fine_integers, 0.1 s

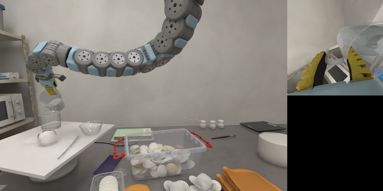R 759 346 348, 70 -37 -62, -54 29 -79, 41. Base. Camera -219 560 410, 71 -69 -14, -70 -71 -4
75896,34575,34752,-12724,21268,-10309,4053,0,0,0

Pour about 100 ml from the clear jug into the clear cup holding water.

76059,34727,35152,-12637,21062,-10604,3196,2,4,1
